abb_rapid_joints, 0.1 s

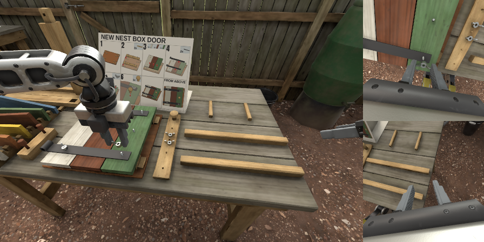R joints 31 73 -19 120 -100 70 6, 459 -295 161, 53 31 -79, 50 -86 -1, 44. L joints 100 65 -100 124 -86 87 64, 359 249 108, -1 0 -100, 11 -99 0, 34. Torso joints 315. Base. Head 12 42. Camera 122 18 435, 73 16 -67, 21 -98 0
T_ROB_R: MoveAbsJ [30.8,72.9,-19.3,119.6,-100.4,69.9,5.8], vmax, fine, tool0;
T_ROB_R: g_MoveTo 44.4;
T_ROB_L: MoveAbsJ [100.5,64.7,-100.4,123.5,-86.4,87.1,64.5], vmax, fine, tool0;
T_ROB_L: g_MoveTo 34.3;
Set_torso [315.4];
Set_base [0.0,0.0,0.0];
Set_head [12.1,42.0];

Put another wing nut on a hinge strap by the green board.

T_ROB_R: MoveAbsJ [30.9,72.9,-19.3,119.6,-100.3,70.0,5.8], vmax, fine, tool0;
T_ROB_L: MoveAbsJ [100.8,64.7,-100.7,123.5,-86.2,87.0,64.6], vmax, fine, tool0;
T_ROB_L: g_MoveTo 0.0;
Set_base [0.1,0.1,0.0];
